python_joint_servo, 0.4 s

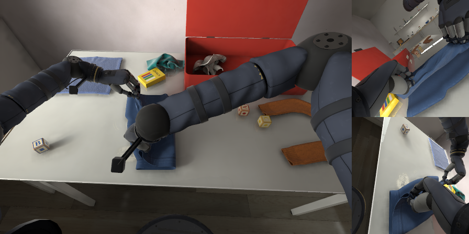R joints 97 1 -108 112 -118 60 -120, 357 128 51, 1 -20 -98, 49 85 -17, 0, tips 13 46 121, 16 60 125, 3 59 125, -13 57 123, -27 57 109. L joints 60 50 -65 68 138 -69 -86, 575 217 63, 4 -48 -88, -9 87 -48, 0, tips 17 -47 122, 22 -59 127, 4 -53 123, -12 -50 122, -28 -52 109. Torso joints 566. Base. Head 6 52. Camera 125 8 531, 61 6 -79, 10 -99 0
right.servo_j([1.694, 0.015, -1.878, 1.960, -2.061, 1.050, -2.103])
right.gripper.move(0.000)
right.move_thumb(0.013, 0.046, 0.121)
right.move_index(0.016, 0.060, 0.125)
right.move_middle(0.003, 0.059, 0.125)
right.move_ring(-0.013, 0.057, 0.123)
right.move_little(-0.027, 0.057, 0.109)
left.servo_j([1.051, 0.870, -1.138, 1.191, 2.416, -1.202, -1.506])
left.gripper.move(0.000)
left.move_thumb(0.017, -0.047, 0.122)
left.move_index(0.022, -0.059, 0.127)
left.move_middle(0.004, -0.053, 0.123)
left.move_ring(-0.012, -0.050, 0.122)
left.move_little(-0.028, -0.052, 0.109)
torso.move(0.566)
base.move(0.000, 0.000, 0.000)
head.move(0.103, 0.909)

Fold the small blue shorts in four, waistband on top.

right.servo_j([1.662, -0.012, -1.902, 1.933, -2.101, 1.047, -2.077])
right.move_thumb(0.020, 0.077, 0.102)
right.move_index(0.019, 0.038, 0.116)
right.move_middle(0.005, 0.049, 0.120)
right.move_ring(-0.012, 0.054, 0.122)
right.move_little(-0.027, 0.056, 0.109)
left.servo_j([1.025, 0.857, -1.157, 1.126, 2.454, -1.226, -1.596])
left.move_thumb(0.020, -0.078, 0.101)
left.move_index(0.019, -0.032, 0.114)
left.move_middle(0.005, -0.045, 0.119)
left.move_ring(-0.012, -0.051, 0.122)
left.move_little(-0.028, -0.053, 0.109)
head.move(0.103, 0.906)
